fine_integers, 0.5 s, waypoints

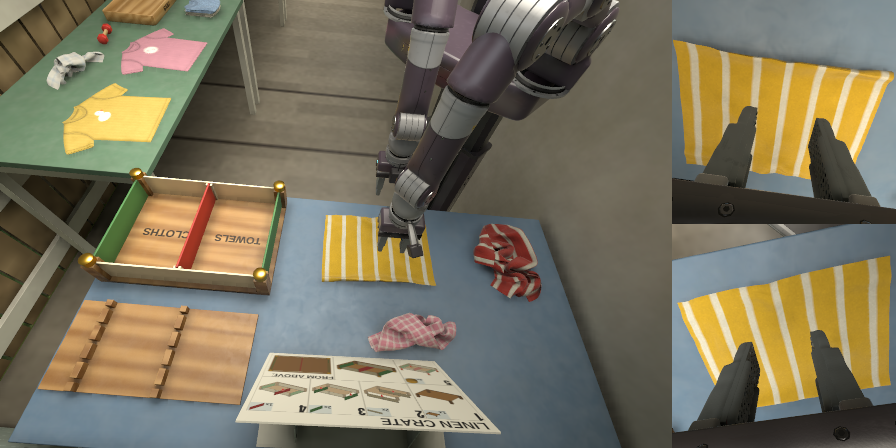R 317 60 982, 0 0 -100, -70 71 0, 44. L 443 188 983, 0 0 -100, 71 -71 0, 44. Base. Camera 831 353 1644, -41 -38 -83, -74 67 6
31680,5995,98152,-11957,29045,-44,4356,44287,18825,98347,-29015,-11971,45,4416,0,0,0

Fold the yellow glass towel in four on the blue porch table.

32012,5996,85327,-12088,29004,-43,4356,44483,18899,85494,-28964,-12096,85,4416,4,-5,0
